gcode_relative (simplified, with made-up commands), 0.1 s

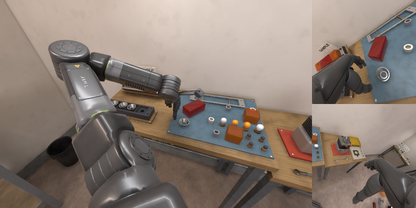R 432 -58 337, 0 0 -100, 100 0 0, 96, tips 15 -12 123, 21 106 124, 4 106 125, -13 107 122, -28 104 102. L 295 499 70, 0 0 -100, -55 -84 0, 60, tips 15 -10 125, 24 -84 126, 6 -85 125, -10 -40 66, -21 -39 59. Base. Head 69 36. Camera 64 84 484, 25 76 -60, 93 -36 -8

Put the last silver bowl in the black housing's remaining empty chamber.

T1 G91 G1 X0.5 Y0.1 Z-0.2
T2 G91 G1 X9.0 Y-7.9 Z-5.0 A-0.1 B0.0 C1.3 S60.1
